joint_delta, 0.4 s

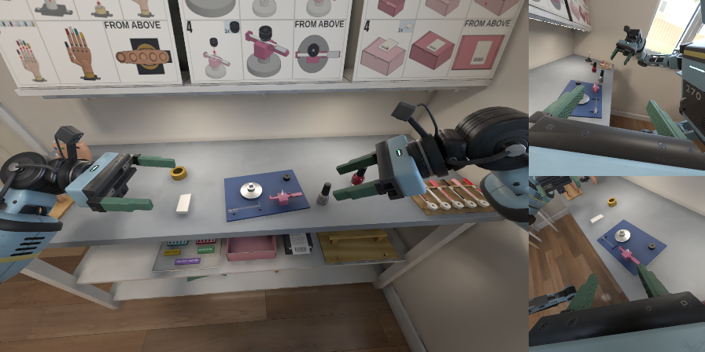R joints 86 57 -35 123 -85 70 -12, 491 -170 946, 29 70 -65, 92 -38 0, 70. L joints 63 47 -14 103 -50 74 -57, 492 203 954, 0 -99 -11, -100 -1 4, 110. Torso joints 304. Base. Head -1 43. Camera 228 -2 1210, 73 -2 -68, -3 -100 0

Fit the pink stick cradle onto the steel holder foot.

R579309375266492632250478 B500500500 E500499
